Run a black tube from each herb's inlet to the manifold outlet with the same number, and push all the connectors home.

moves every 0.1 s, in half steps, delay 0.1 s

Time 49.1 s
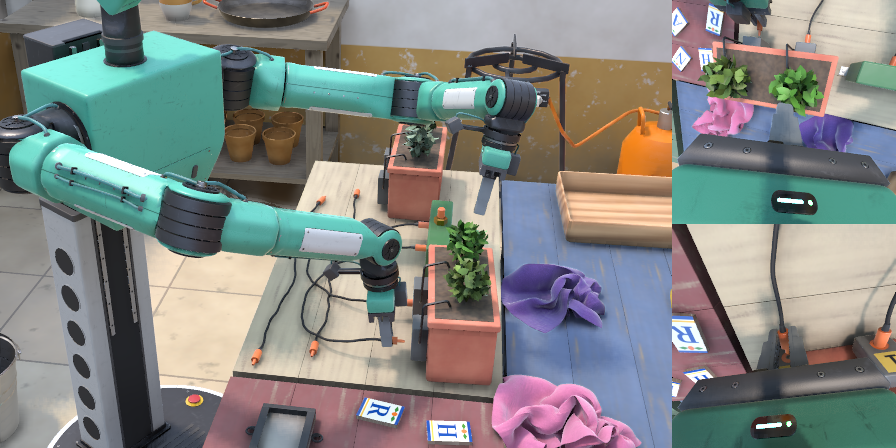C530 R525758587514599499508500600013e445666543 L567702613479596480513523596000e540682705

L538502397487500507500
L536508403487500507500e492482396
L530524416487500507500
L525540435487500507500
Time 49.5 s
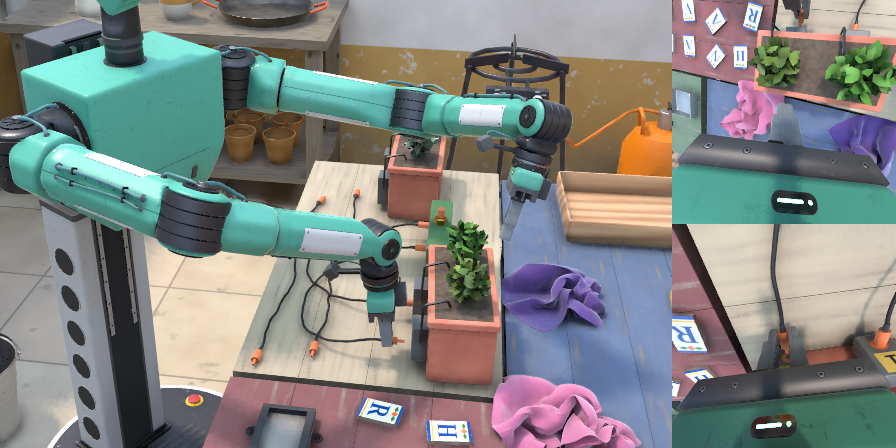C530 R525758587514599499508500600013e445666543 L576703589471591470512534593000e539679679

L514566457487500507500
L505584475487500507500
R497498500 L499600489487500507500
L495604496487500507500
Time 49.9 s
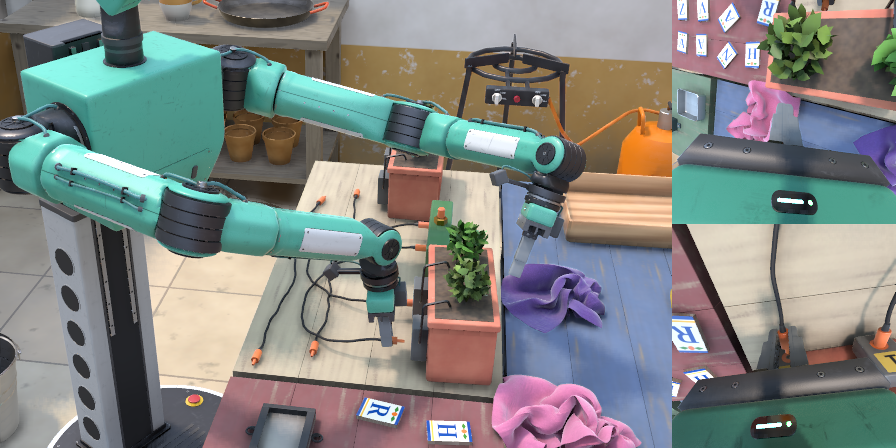C530 R525758587514599499508500600013e445666543 L579717582466586463510542590000e537684673

L494604501489498507500
L493596502492500504500
L492586501496500502500
L492576501497500500500
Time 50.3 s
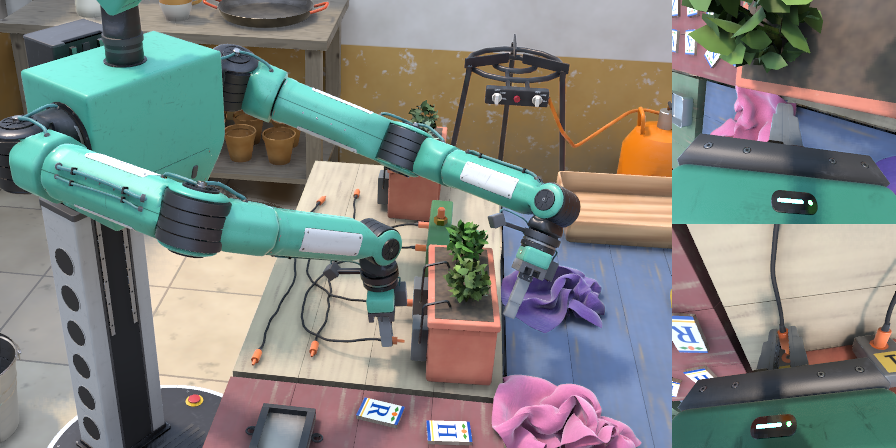C530 R525758587514599499508500600013e445666543 L578739582462582457508549587000e534696674

R498498499 L490562500
R501500498 L489548501500500500500
R507500498 L487532503
R511500499 L487520503
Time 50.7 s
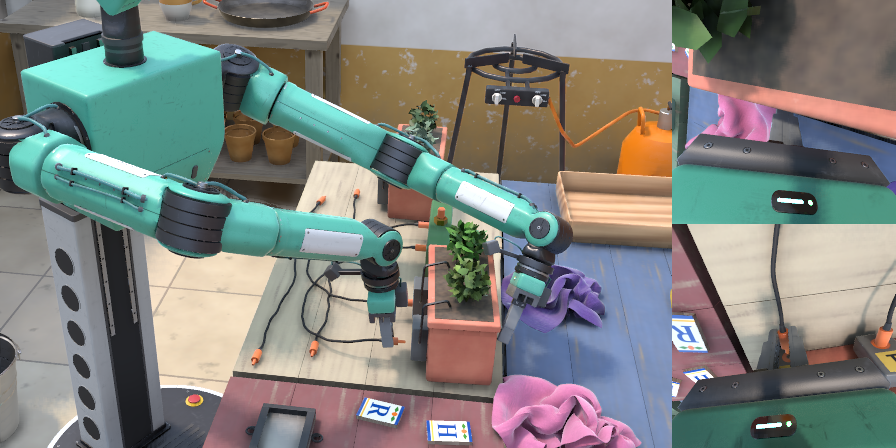C530 R526758587514599499509500600013e445666543 L577752582462581456508550586000e531704673

R514498499 L490510502
R514498499 L492502501
R513498497 L492498501
R513498497 L492496501
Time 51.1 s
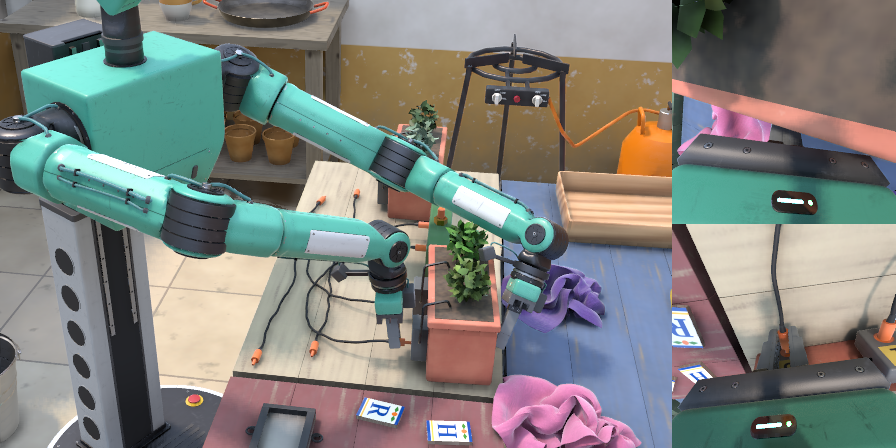C530 R529758586513599499508500600013e447668545 L575754582462581456507550586000e531705674

R513496497 L490496502
L487498500
L483500499
L480500499
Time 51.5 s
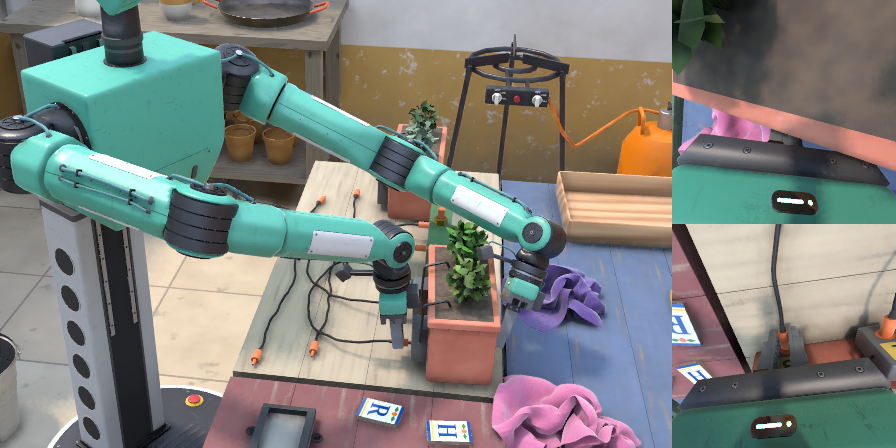C530 R530758586512599499508500600013e447668546 L575754583463582456507550586000e531706675

L480500499
L478498498
hold
hold
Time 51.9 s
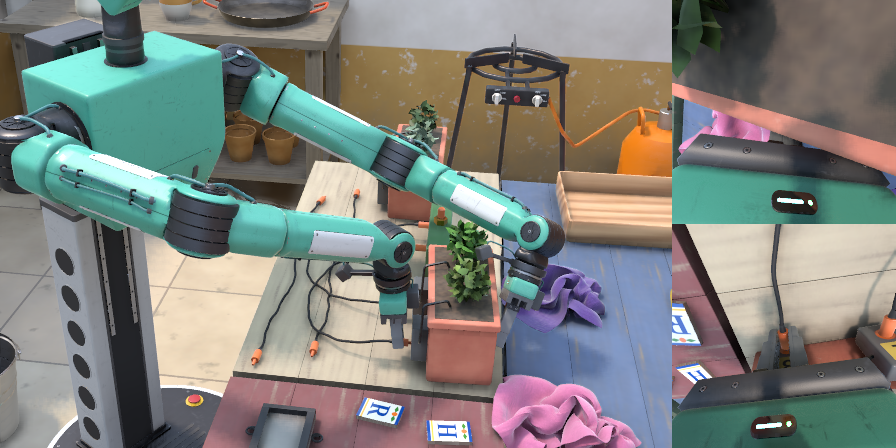C530 R530758586512599499508500600013e447668546 L575754583464582455507550586000e531706677

R510496498499500494500 L477500497
R515496497 L476500498
R523496498499500492500 L470500499
R528496497499500489500 L467500499
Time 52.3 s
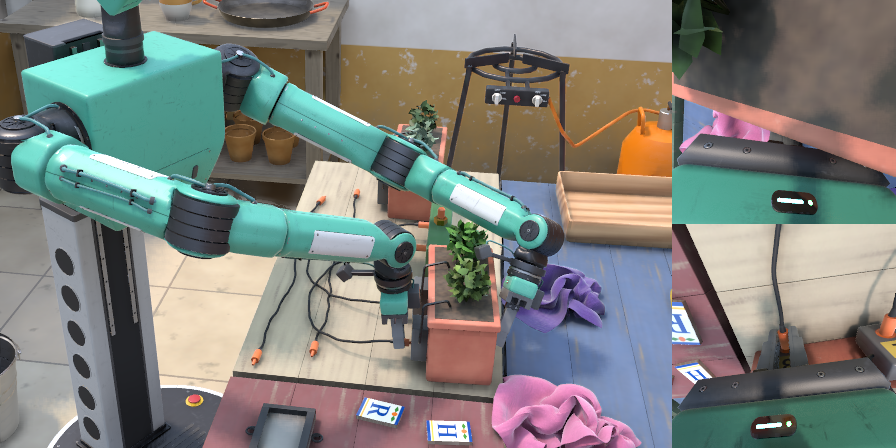C530 R531758586513599499508500600013e447668546 L575754583465582455507550586000e532706678

R527494496 L464500497
R531494497500500490500
R532494495 L461506494
hold
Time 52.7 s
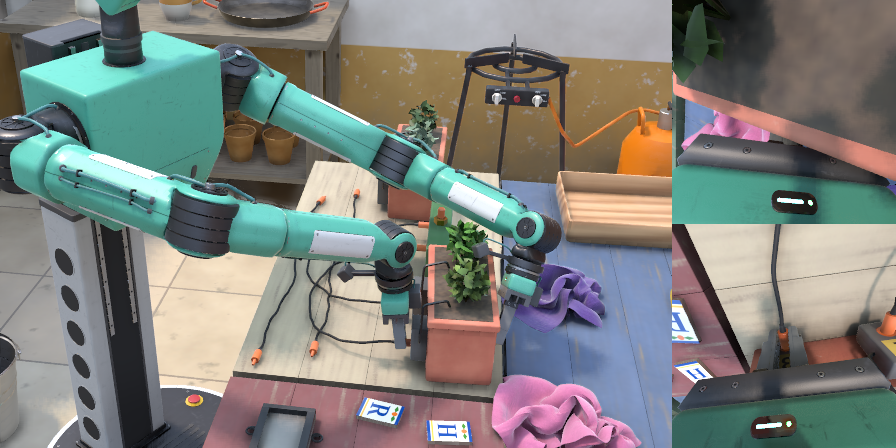C530 R531758586513599499509500600013e448669547 L575753584467583455507550586000e532707679

hold
hold
R524496496500500490500 L469504493
R515496497501500493500 L478502495
R507498498501500496500 L486498499
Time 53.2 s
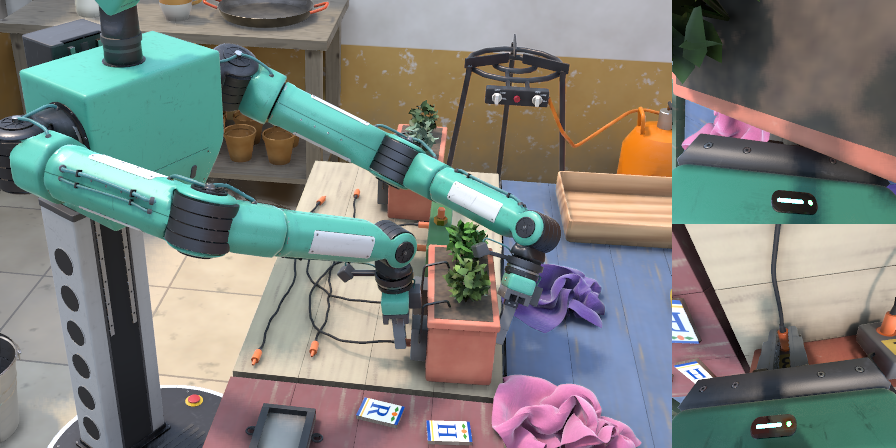C530 R531758586513599499508500600013e448669547 L575753584466583455507550586000e532707679

R498498499500500497513 L494496501
L497494500
hold
R494498501
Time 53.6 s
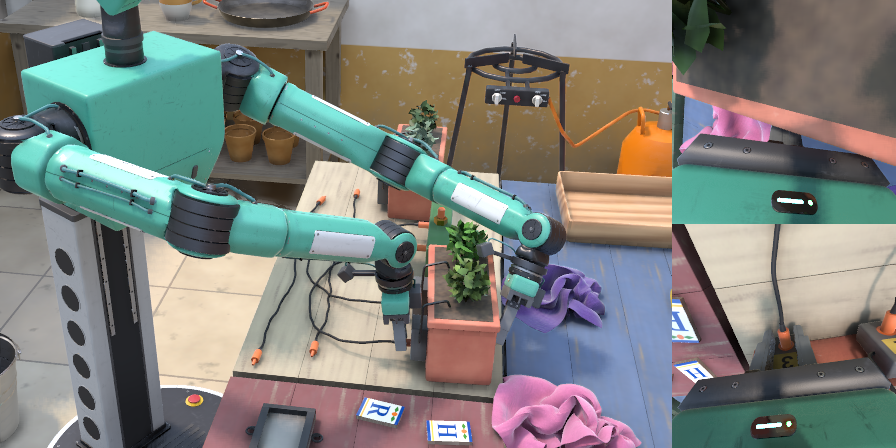C530 R532758586514599499508500600026e448669547 L576753584462582456507550586000e532706677

hold
R496494499 L499494502
R496488499 L503492500
R493472502 L506480499
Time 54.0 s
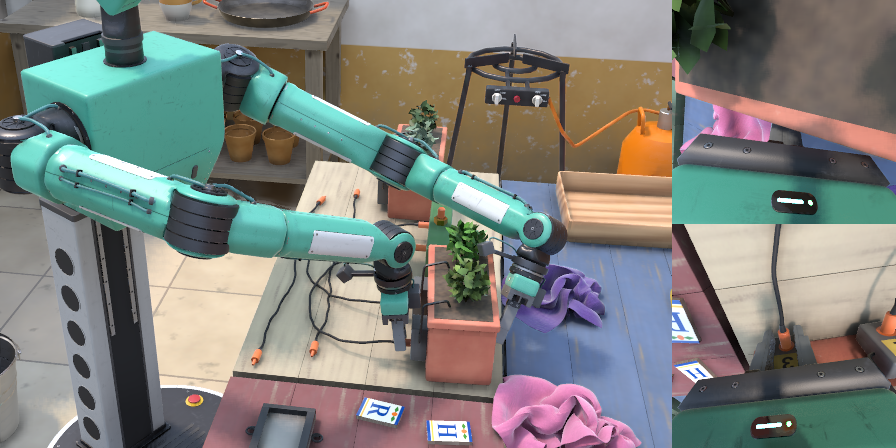C530 R531758586514599499508500600026e447668546 L576752584462581456507550586000e532705676

R489458501 L506466499
R481442498500502500500 L506446499
R472436493502506501508e482454480 L507432498501498498534
R457440486502510501500e473452470 L506416499501496498500e514460496
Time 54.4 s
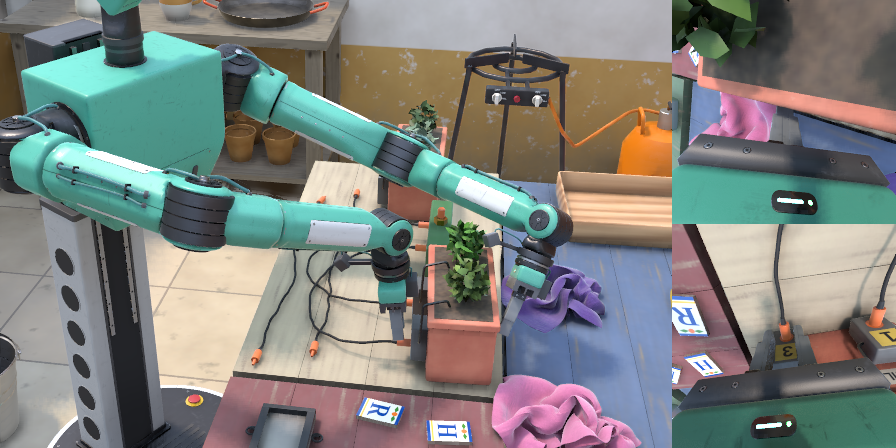C530 R529748586514599499510500600026e445660543 L578744583462581456507550586000e533701675

R441452475502518501500 L503404500503492497500e516454503
R424468464502526501500 L503394500507490495500e513450500
R411484454502532501500 L498394499508488494500e513452500
R404492447503536500500 L494396498509484492500
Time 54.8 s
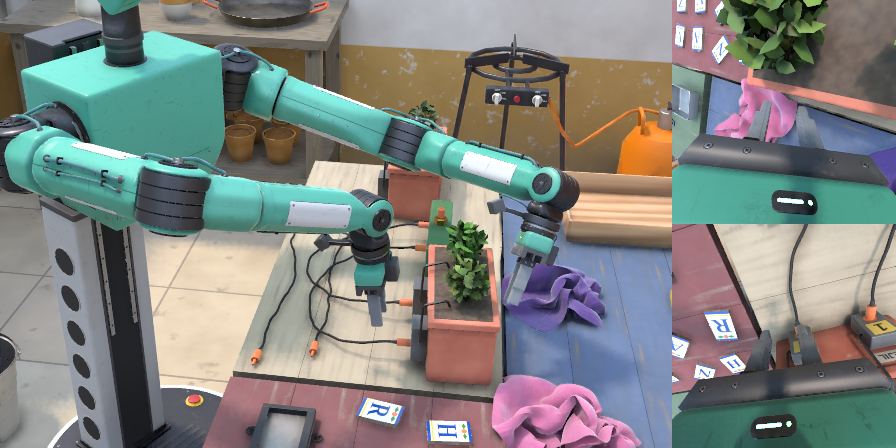C530 R516740580513599498524499597034e434651532 L579724583467584457504547588034e537691678

R401496448502538501500 L486404499511482493500
R399498446503540503500 L470418496511482493500
R401498448503540503500 L453436495511482493500
R399498446503538503500 L429460492510482490500
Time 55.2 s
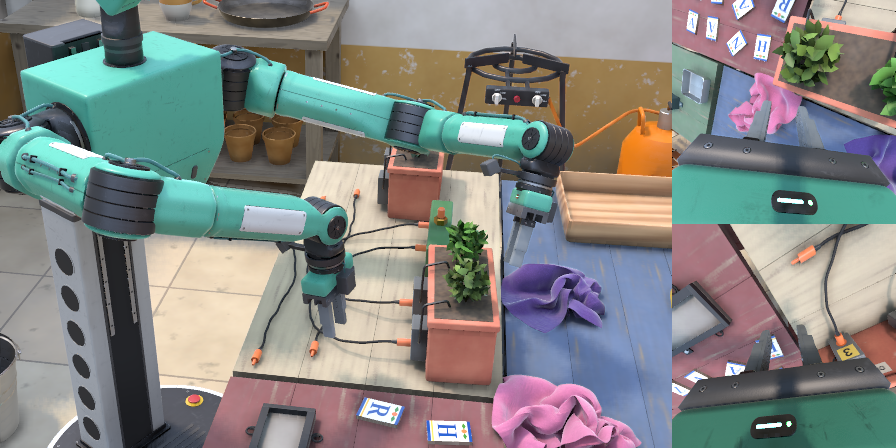C530 R495739569512599496551497586034e418646519 L575706583477589460494540592034e539685680

R401496448502538501500e417484456 L411476489510482490500
R399496446502538501500e415486459 L399488488511482493500e501504508
R401496448503538503500e406490460 L392496487511482493500
R402498446503538503500e404498463 L388498486511482493500
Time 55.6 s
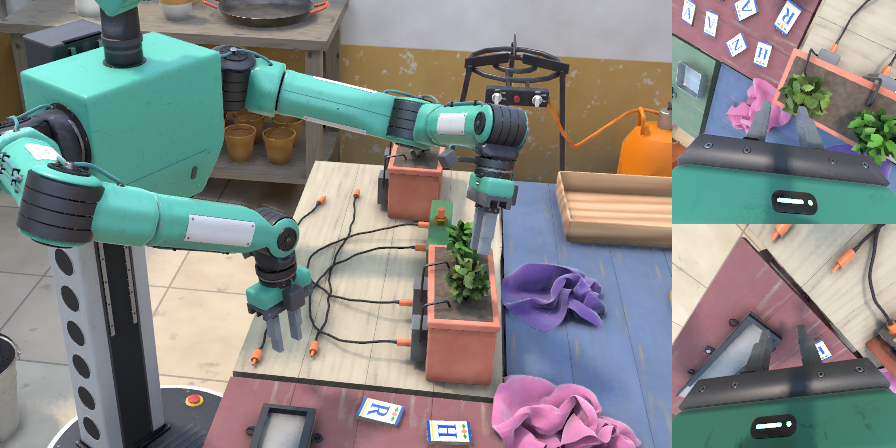C530 R474739558511599495573496568034e399643510 L556701581488593465484533593034e539686683

R401498448502538501500e400502468 L388500486511482493500
R402498449502538501500e396504472 L389498487511482493500
R402498449503540503500 L390502490511482493500
R402496449503538503500e376534479 L392508490511482493500
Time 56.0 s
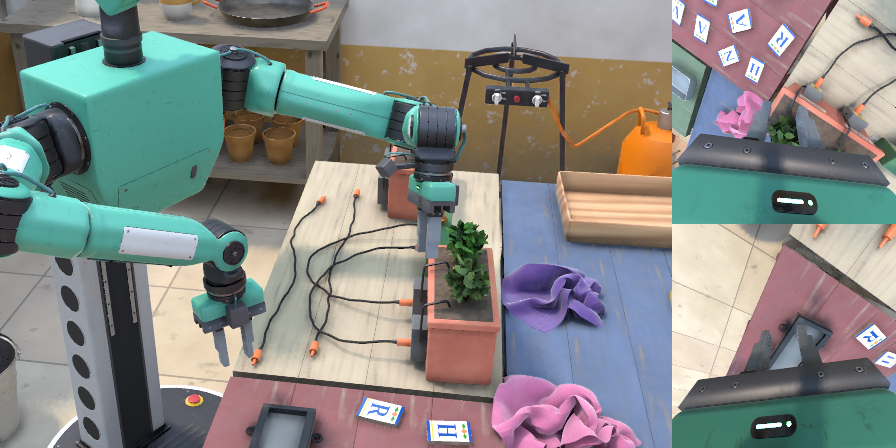C530 R454739546509599495589495545034e375644504 L533702578499596472473527592034e538686678

R401496448502538501500e369542486 L397516491511482493500
R401498448502538501500e366548497 L400528490511482493500e488492451
R402498449502538501500e366548507 L403538493512482492500e489480450
R403498452502538501500 L407550494512482492500e483494445
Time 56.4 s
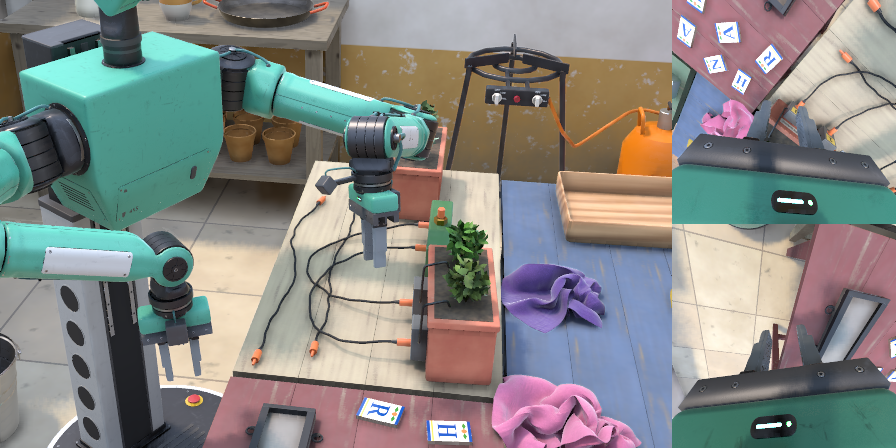C530 R435738536507600495597494522034e353651502 L514706576507598479463522590034e536686671

R403496452502538501500 L410558494511482493500
R404496450503538503500 L414560495511482493500
R405496451503538503500 L420558497511484493500
R405496451502538501500 L432548498509486495500e472514449
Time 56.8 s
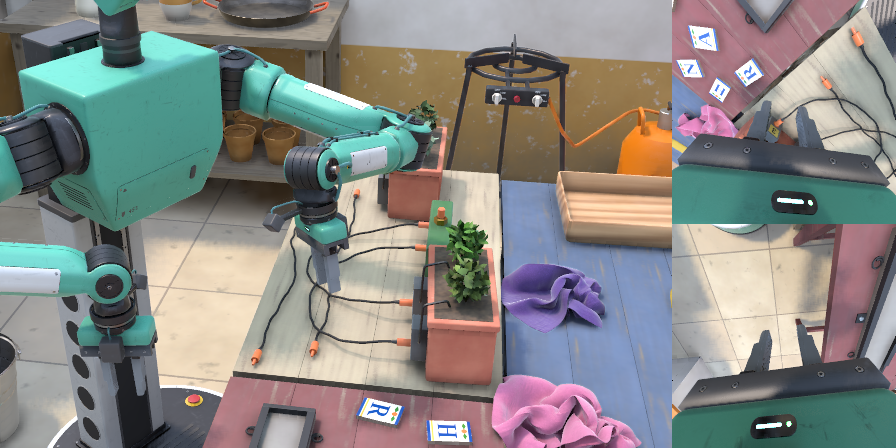C530 R412738524504600496599495490034e318662511 L493719574516598490451516586034e530689655

R404496450502538501500 L446538497505490497500e483488460
R404496450502538501500 L462526500504492498500e490484474
R404496450502540501500 L477514502
R404496450502538501500 L490506502501498498500
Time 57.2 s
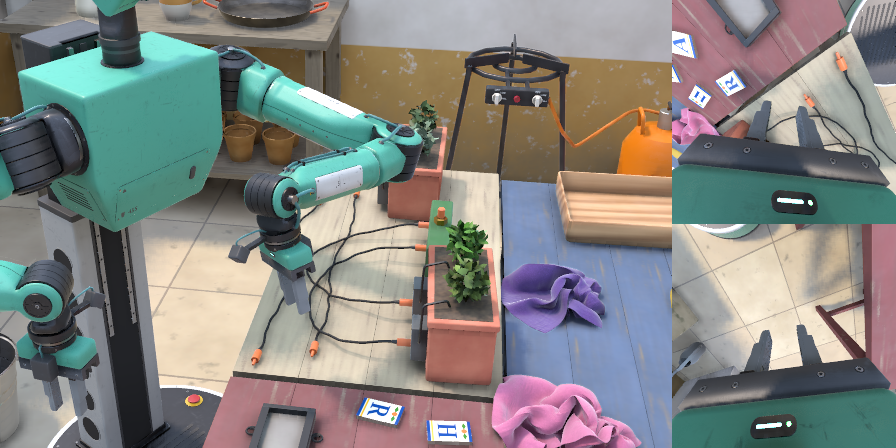C530 R394738514503600496594496465034e300670522 L483727573519598496446514583034e527687649

R404496450503538503500
R404496450503538503500
R405496451502538501500
R404496453502538501500
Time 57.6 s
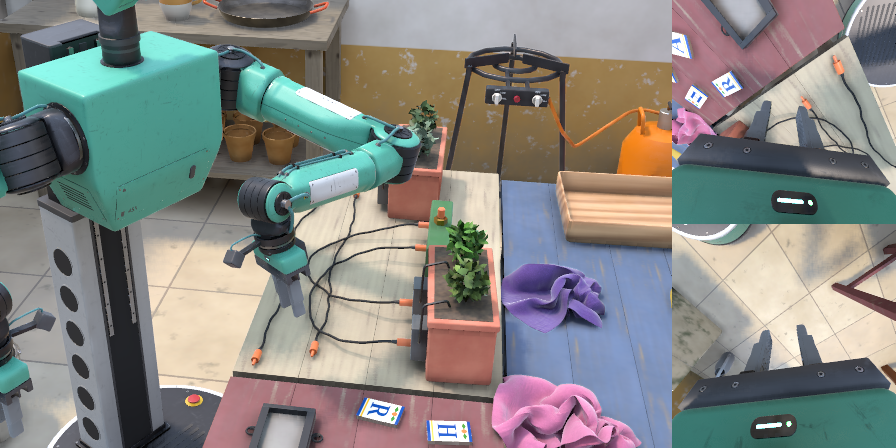C530 R373737503502600498580498440034e286678537 L482728573520598497445514582034e526688648

R407496453500538503500e471516546
R418496459500534503500e478514536
R433496466502526501500e488512524
R452498476502518501500
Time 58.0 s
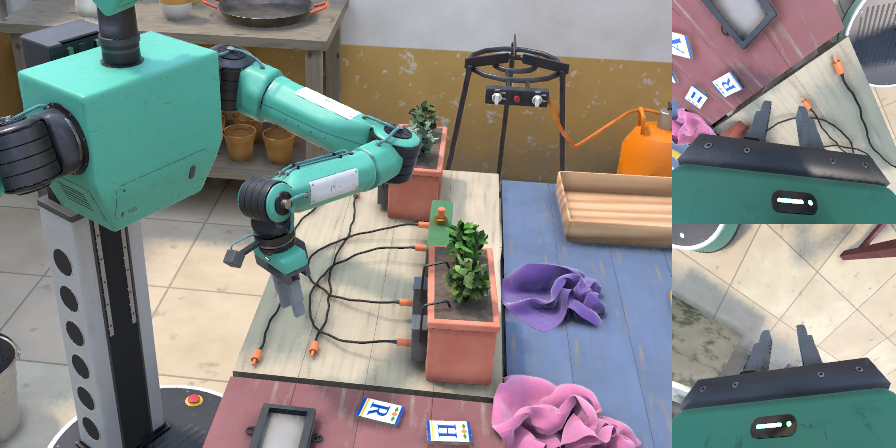C530 R353737493501600499561499421034e278682548 L482728573520598496445514582034e526688648

R470498486500512500500
R487496494499506502500
hold
hold
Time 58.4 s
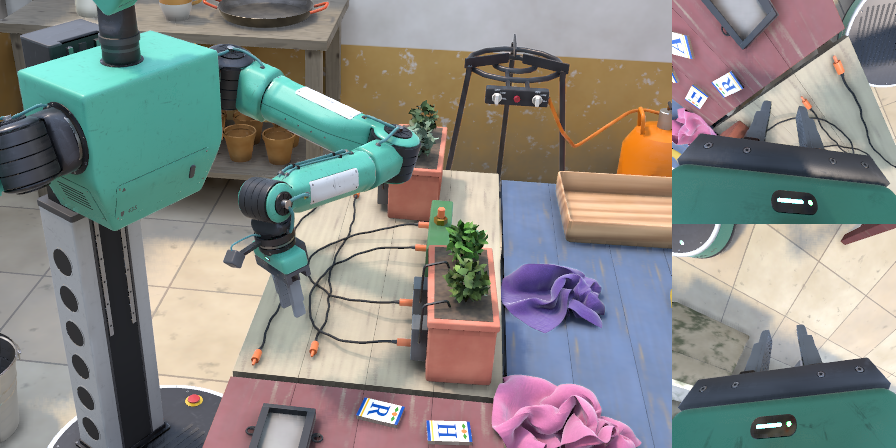C530 R346737489500600500553500415034e277683551 L482728573520598496445514582034e526687648

R500498503
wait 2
R502498504
R503498505 L501500506
hold
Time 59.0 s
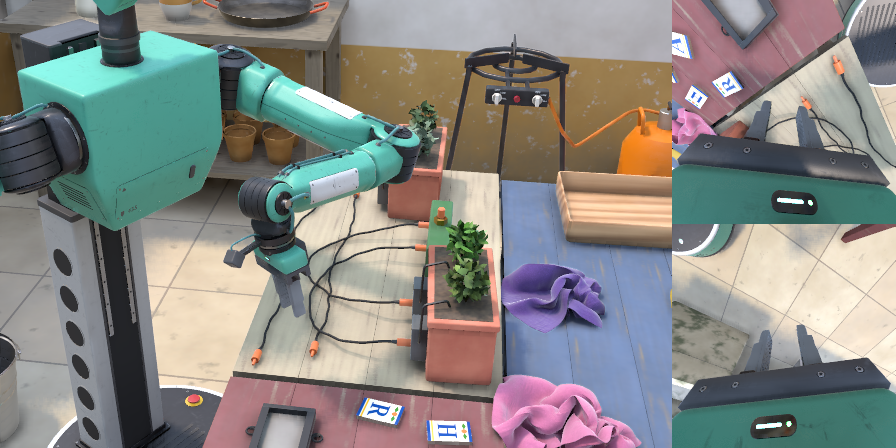C530 R346737489500600500553500415034e277682551 L482728573520598496445514582034e526687648

hold
L500498503
hold
B500501502
B498505509
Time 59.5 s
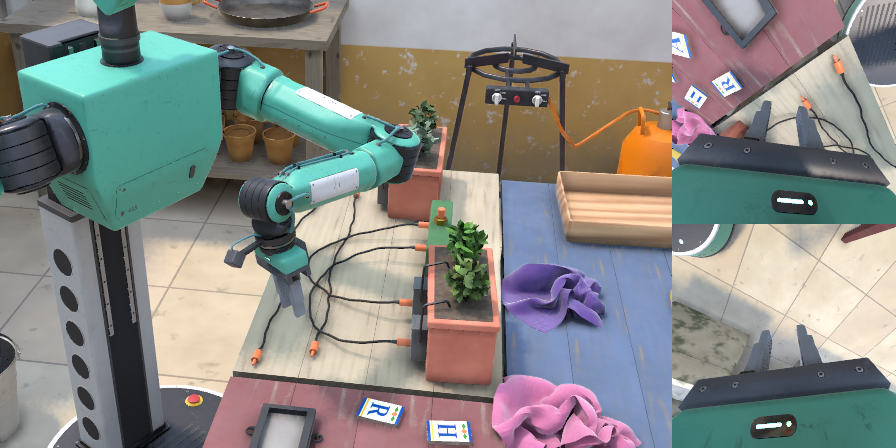C530 R347737489500600500553500415034e277682551 L482728573520598497445514582034e527688649

B496511520
B494518531
L504498508499500502500 B493523541
B491528550
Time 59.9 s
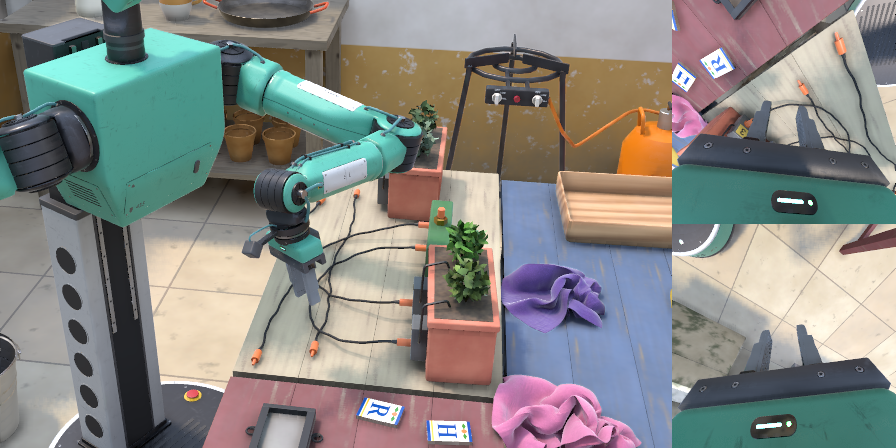C530 R364737493500600500560500420034e289682548 L491728588520598498438514577034e530688668

B488533558
B486537565
L496496505 B485540572
B485542577
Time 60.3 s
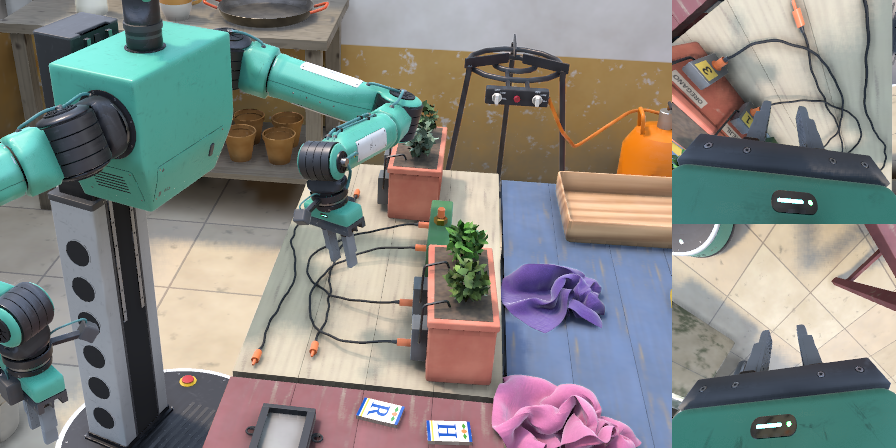C530 R395737504500600500572500431034e309682547 L506728619519598501426514566034e531688698

B484544579
B483544581
B483545581
B483544580
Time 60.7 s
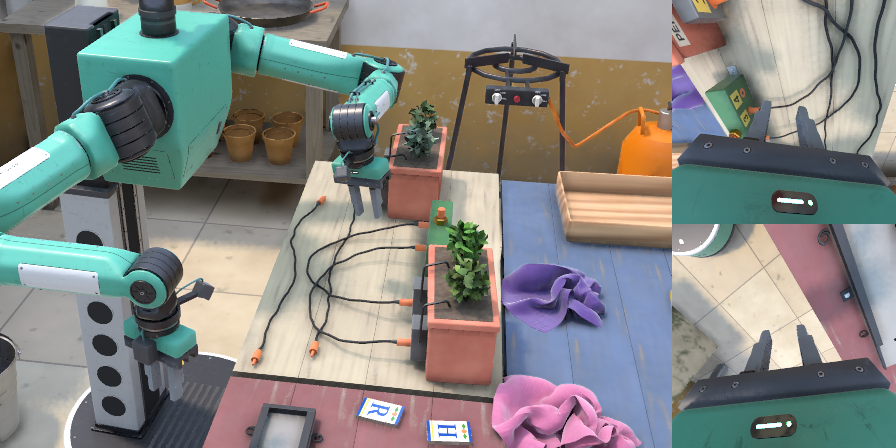C530 R442737533500600500588500452034e351682553 L518728673518598506411514544034e520688761

B484543577
B485540574
B486537568
B487533560
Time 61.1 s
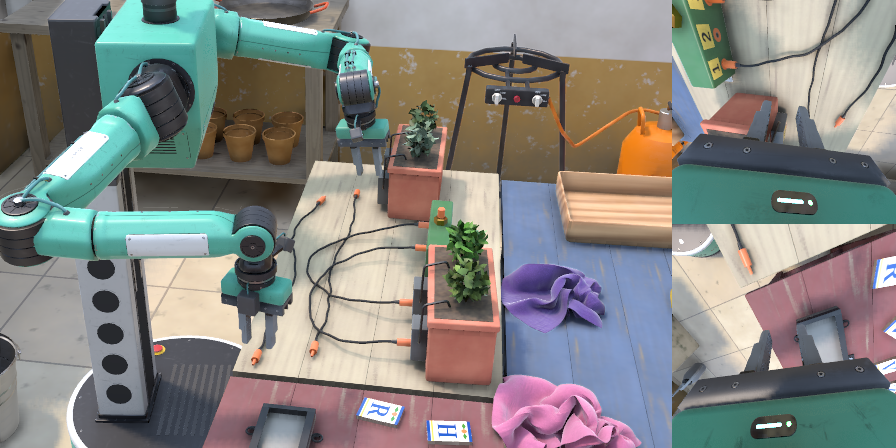C530 R473737566500600500596500472034e380682565 L517728719517598510404514524034e500688805

B490530552
B492525544
B494519534
B495513524
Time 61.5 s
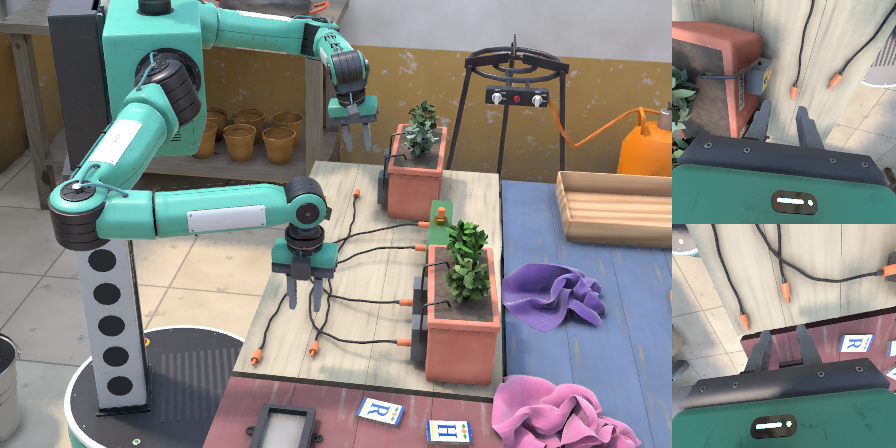C530 R489737589500600500599500485034e397682575 L512728746515598512402514511034e483688829

B498507513
hold
hold
hold
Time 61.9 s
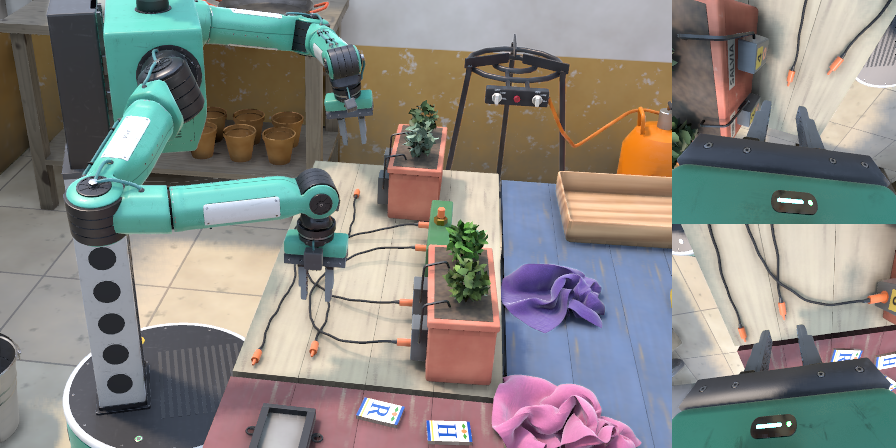C530 R491737592500600500599500488034e399682577 L511728750515598513401514509034e480688833

hold
hold
R499506504 L497506503
R499520504 L500518503
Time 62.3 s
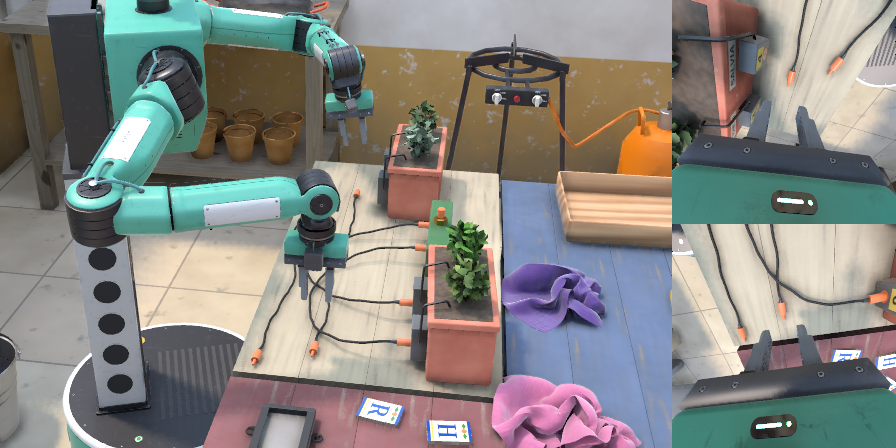C530 R491737592500600500599500488034e399682577 L511728751515598513401514509034e480688833

R501536506 L502536504
R502546507 L502550507
R504556508e513500497 L502564507
R501560508e514504499 L501572508
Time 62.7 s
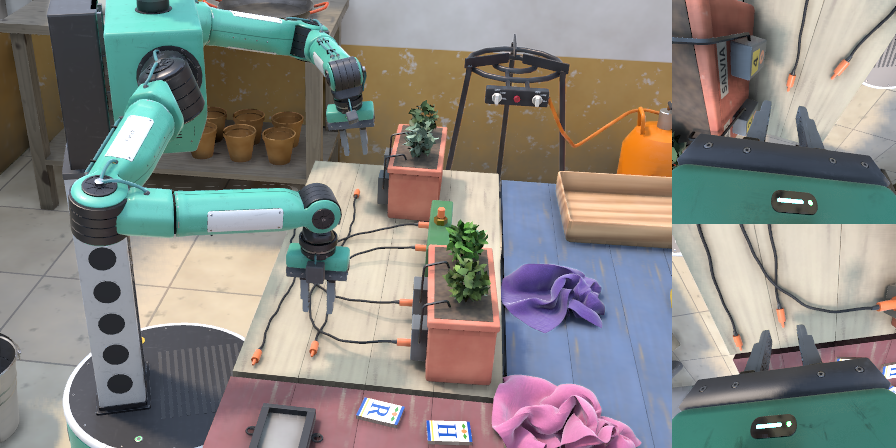C530 R492748594500600500599500488034e401681577 L512739751515598513401514509034e478693834

R499552507 L502572507
R497540503 L501566506
R499526502 L499554504
R499514502 L499538502e496514499
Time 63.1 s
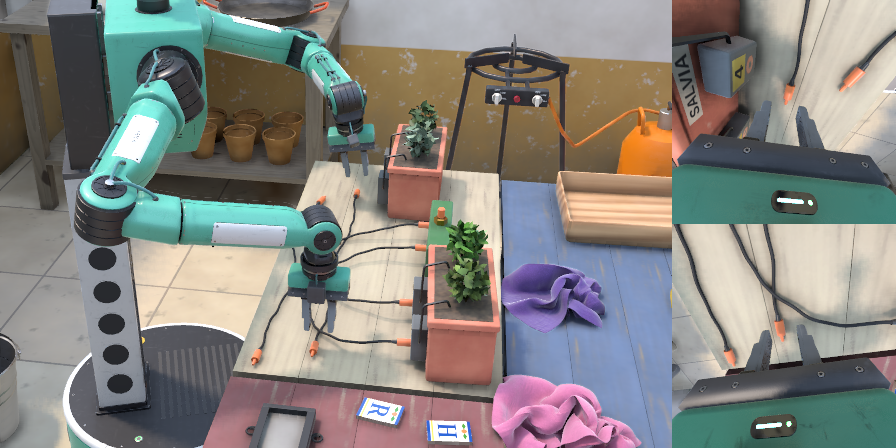C530 R492757594500600500599500488034e403681577 L512753752515598513401514509034e475701834

R499504502 L499522502
L497512500
hold
R496498502
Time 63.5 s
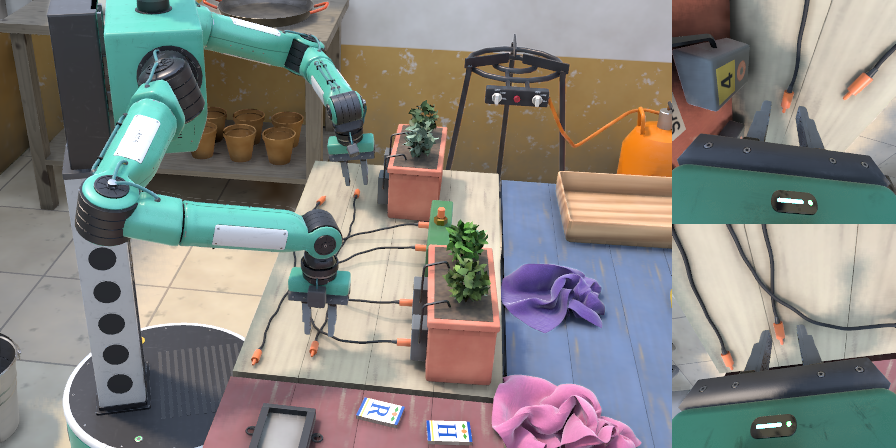C530 R492758594500600500599500488034e404681577 L512757752515598513401514509034e475702834

L499498502
hold
R497498500500502500490 L499500502500502500490
R496502502 L499504502
R493508502 L497510500500502500500
